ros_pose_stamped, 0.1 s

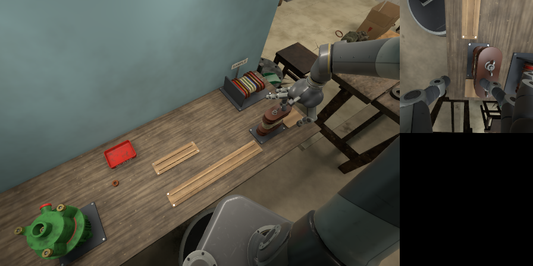R 590 74 204, 0 0 -100, 49 87 0, 66, tips 0 -49 176, 30 122 160, 0 40 178, -30 123 158. Base. Head 29 60. Camera -3 189 847, 44 24 -87, 49 -87 0
pose: {position: {x: 0.5905, y: 0.0741, z: 0.2039}, orientation: {x: 0.253, y: 0.967, z: 0.001, w: 0.001}}
gripper: {position: 0.0661}
thumb: {thumb_x: 0.0000, thumb_y: -0.0489, thumb_z: 0.1757}
index: {index_x: 0.0303, index_y: 0.1217, index_z: 0.1597}
middle: {middle_x: 0.0000, middle_y: 0.0405, middle_z: 0.1780}
ring: {ring_x: -0.0303, ring_y: 0.1235, ring_z: 0.1581}
base: {forward: 0.0000, left: 0.0000, turn_left: 0.000}
head: {pan: 0.507, tilt: 1.049}

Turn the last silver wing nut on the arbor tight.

pose: {position: {x: 0.5991, y: 0.0862, z: 0.2032}, orientation: {x: 0.249, y: 0.968, z: 0.000, w: -0.001}}
gripper: {position: 0.0714}
thumb: {thumb_x: 0.0000, thumb_y: -0.0494, thumb_z: 0.1761}
index: {index_x: 0.0303, index_y: 0.1259, index_z: 0.1555}
middle: {middle_x: 0.0000, middle_y: 0.0460, middle_z: 0.1780}
ring: {ring_x: -0.0303, ring_y: 0.1250, ring_z: 0.1574}
base: {forward: -0.0001, left: 0.0000, turn_left: 0.000}
